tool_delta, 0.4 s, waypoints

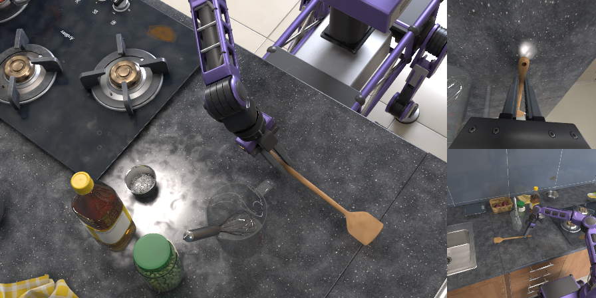R -3 1321 643, 43 89 -17, 68 -19 71, 11. Camera 2243, -9 88 46, 100 10 0

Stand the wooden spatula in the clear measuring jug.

R463500441473486551497
